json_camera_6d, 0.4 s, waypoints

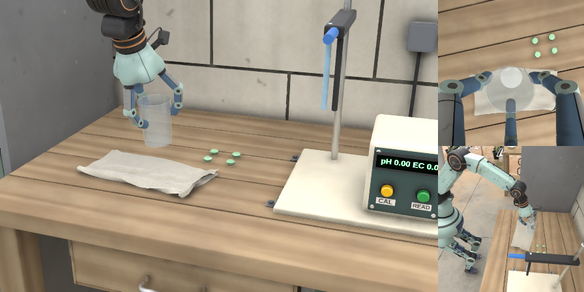R -128 -67 1076, 18 75 64, 50 49 -72, 59, tips 0 -40 146, 33 20 146, -29 16 146. Camera 463, 0 -92 -38
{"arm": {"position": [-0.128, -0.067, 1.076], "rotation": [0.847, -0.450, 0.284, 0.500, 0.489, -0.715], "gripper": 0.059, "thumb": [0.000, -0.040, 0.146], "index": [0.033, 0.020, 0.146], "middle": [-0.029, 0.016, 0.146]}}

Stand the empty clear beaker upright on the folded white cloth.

{"arm": {"position": [-0.146, -0.031, 1.051], "rotation": [0.855, -0.419, 0.305, 0.493, 0.475, -0.729], "gripper": 0.044, "thumb": [0.000, -0.034, 0.145], "index": [0.024, 0.011, 0.144], "middle": [-0.022, 0.014, 0.144]}}
